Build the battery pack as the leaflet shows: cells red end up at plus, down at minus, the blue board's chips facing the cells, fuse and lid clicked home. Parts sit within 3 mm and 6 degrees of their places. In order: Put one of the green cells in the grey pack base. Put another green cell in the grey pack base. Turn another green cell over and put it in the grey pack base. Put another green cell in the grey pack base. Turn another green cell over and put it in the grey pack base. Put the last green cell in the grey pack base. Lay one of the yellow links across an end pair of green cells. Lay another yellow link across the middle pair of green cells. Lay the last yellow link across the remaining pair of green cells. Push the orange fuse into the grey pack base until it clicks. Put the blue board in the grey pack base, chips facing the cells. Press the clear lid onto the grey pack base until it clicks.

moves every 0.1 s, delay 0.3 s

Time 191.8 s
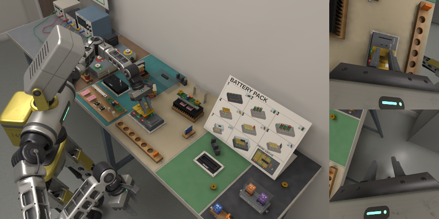C546 R472761381541591490477500403040e402745343 L480779520534586463426500433022e411729592

L500504500
L500503500
hold
hold
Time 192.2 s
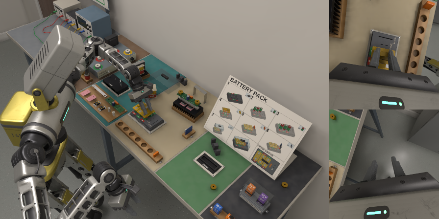C546 R472761381541591490477500403040e402745343 L480781520534586463426500433022e411730592

L500501500500501500511
hold
hold
hold
L501495499
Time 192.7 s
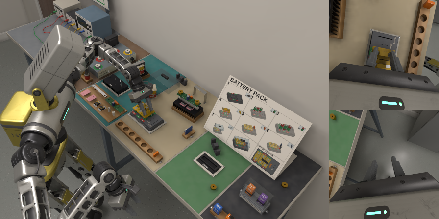C546 R472761381541591490477500403040e402745343 L480781520533586462425500434033e411730592

L501486497
L502480486501500501500e514502496
L504481471502499502500e532509488
L507486459504499503500e548517478
L508492452505500504500e556519469
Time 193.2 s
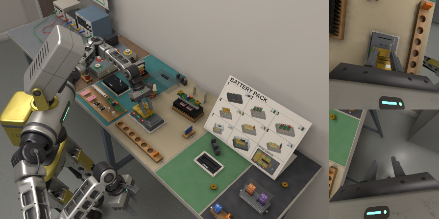C546 R472761381541591490477500403040e402745343 L480779520533586462425500434033e412730592

L508496449505500505500
L508500448505500505500
L508504448505500504500
L508508448505500504500
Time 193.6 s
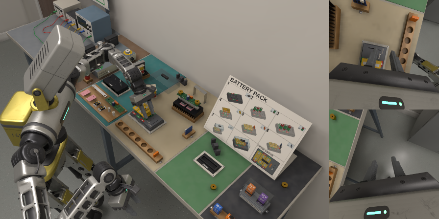C546 R472761381541591490477500403040e402745343 L483772504530589467426500433033e430736583

L507511450505500504500
L506513454504500504500
L506515461503500503500
L504516471502500502500
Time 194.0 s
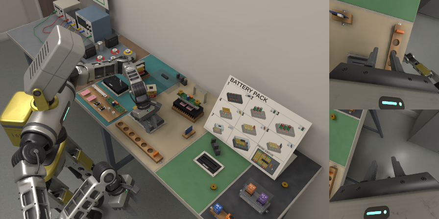C546 R472761381541591490477500403040e402745343 L486774481523594474426500433033e451740561

L502513483
L501506493
hold
hold
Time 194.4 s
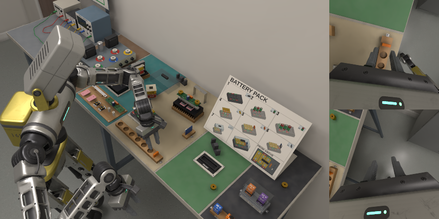C546 R472761381541591490477500403040e402745343 L488780464519596480426500433033e459743543

L504508496500500500509
L507516493500501500500
L505521495
L502521498
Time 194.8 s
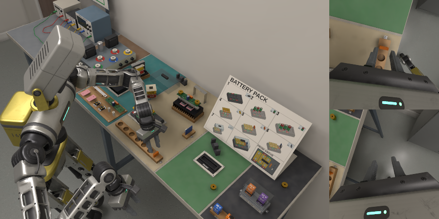C546 R472761381541591490477500403040e402745343 L488782462519596480426500433033e459743542

L500514500
hold
hold
hold
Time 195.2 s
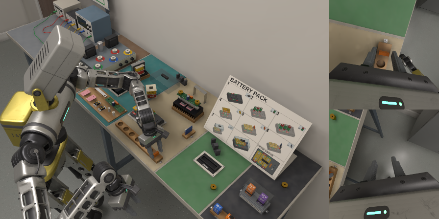C546 R472761381541591490477500403040e402745343 L490791460518596480425500434042e459747540

L500500500500500500460
L500500500500500500460
L500500500500500500472
hold
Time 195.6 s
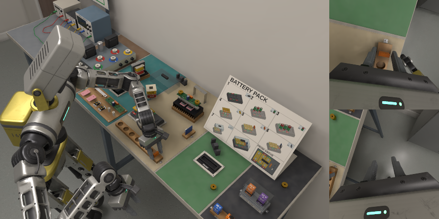C546 R472761381541591490477500403040e402745343 L490791460518596479425500434042e459747540

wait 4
L500489501
L500478504
L499472515
L497471529
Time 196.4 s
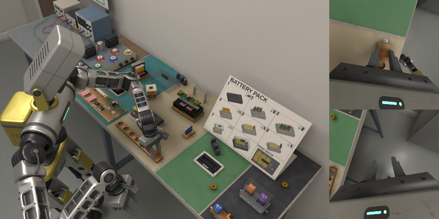C546 R472761381541591490477500403040e402745343 L490791460518596479425500434027e459747540

L496475541
L495481549
L494488553
L494495555
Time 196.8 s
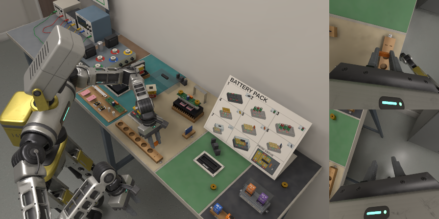C546 R472761381541591490477500403040e402745343 L490779469519596479425500434027e458742546

L494501555
L494506554
L495513548
L496517541
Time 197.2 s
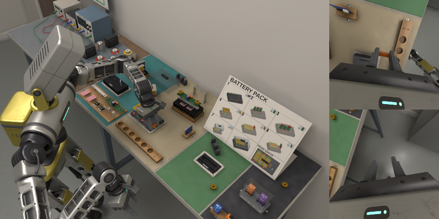C546 R472761381541591491477500403040e402745343 L487774492519596479425500434027e449739565

L497519529
L498519516
L499512506
L500504502
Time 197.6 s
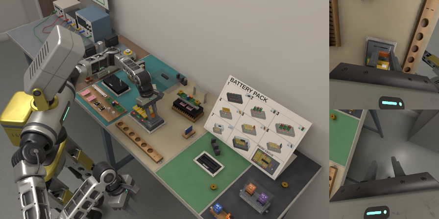C546 R472761381541591490477500403040e402745343 L486780512519596479425500434027e434738580

L500500500500499500500
L500500500
hold
hold
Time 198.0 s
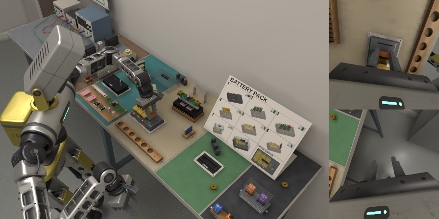C546 R472761381541591490477500403040e402745343 L485784515518596479425500434027e430738582

L500502500
L500504499
L500505499
L500505500
hold
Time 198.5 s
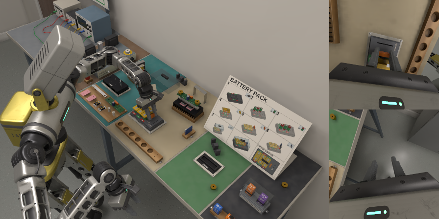C546 R472761381541591490477500403040e402745343 L485785515519596480426500433027e430738582

hold
hold
L500502501501500501500
hold
L500503501501500501500
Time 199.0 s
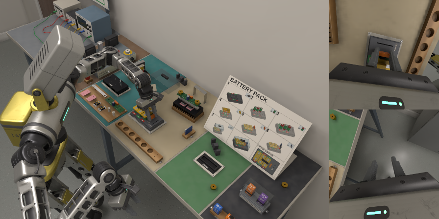C546 R472761381541591490477500403040e402745343 L485786515519596479426500433027e430738582

L500505501
hold
hold
L500508501
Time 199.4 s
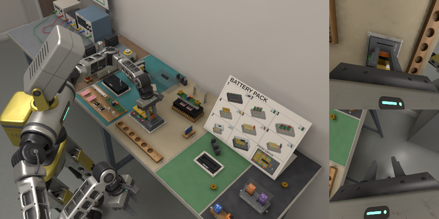C546 R472761381541591490477500403040e402745343 L485786514518596480426500433027e431739582

L500511500
L500513500
L501515500
L501518500
L501520499
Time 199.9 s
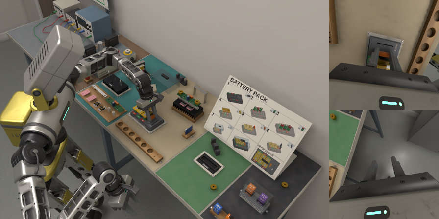C546 R472761381541591490477500403040e402745343 L485787515518596480426500433027e431739582

L501520499
hold
hold
hold
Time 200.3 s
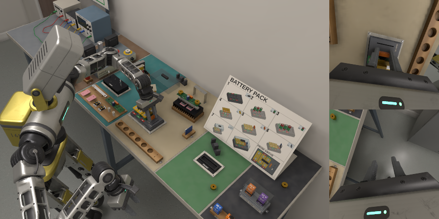C546 R472761380542590490477500403040e402745343 L485787515519596480426501433027e431739582

L500510500
L500506501e500497501
L500505501
L500505501500500501500
hold
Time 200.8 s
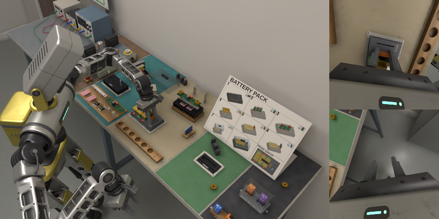C546 R472761380541591490477500403040e402745343 L485788515518596480426501433027e431740582

hold
L501500500500500500500
hold
hold
hold
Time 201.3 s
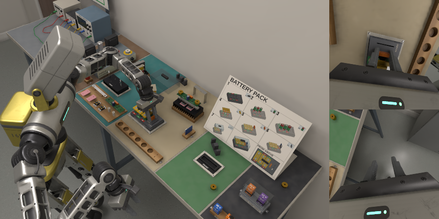C546 R472761380541591490477500403040e402745343 L485788515518596480425500433027e431738582

L500500500500500500510
hold
hold
hold
hold
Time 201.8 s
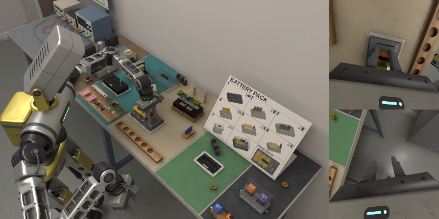C546 R472761381541591490477500403040e402745343 L485788515518596480425500433036e431738582

L500494501500500501500
L500486501
L507481498500495501500
L515482494501490500500
L519486492501485500500
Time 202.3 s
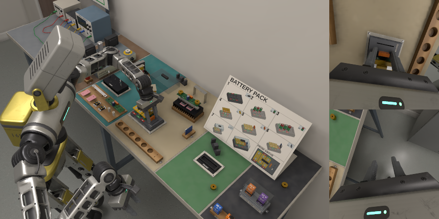C546 R472761381541591490477500403040e402745343 L485787515518596480425500433037e431738582

L518491493501482501500
L517493494500482501500
L517494494500482500500
L517496494501481500500
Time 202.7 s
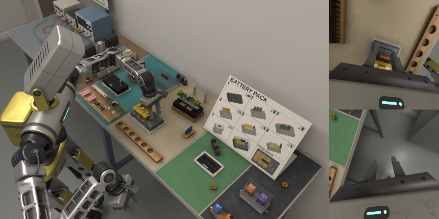C546 R472761381541591490477500403040e402745343 L491780513520597483435500424037e436737578

L518496494501481501500
L518496494500482501500
L518497494500482500500
L517498494501481500500
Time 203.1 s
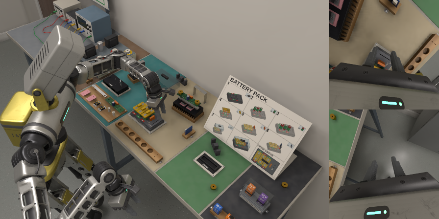C546 R472761381541591490477500403040e402745343 L498777510522597490459500409037e443738572

L518498493501481500500
L518498493500482501500
L518499493500482501500
L517500494500481500500
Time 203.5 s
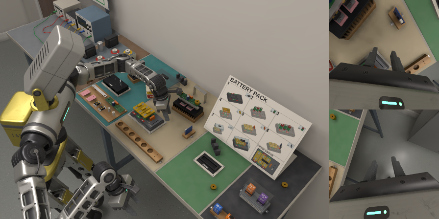C546 R472761381541591490477500403040e402745343 L506776507523597497486500401037e450738564

L517500493500481500500
L517500493500482500500
L517501493500482500500
L517503494500482501500
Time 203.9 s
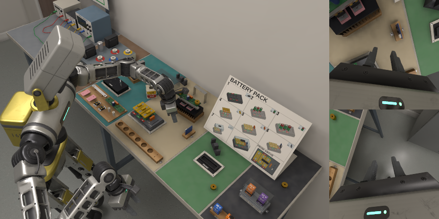C546 R472761381541591490477500403040e402745343 L513775504522598503514500401037e455737556

L517503494500482501500
L516504493500482500500
L516505493500482500500
L516508493500485500500
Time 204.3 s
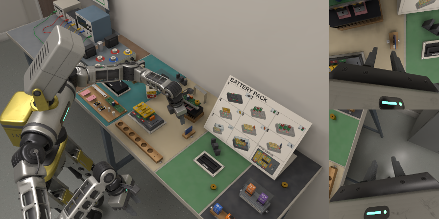C546 R472761381541591490477500403040e402745343 L521776501519598509540501409037e460736546

L515511494500489500500
L510509496500494500500
hold
hold
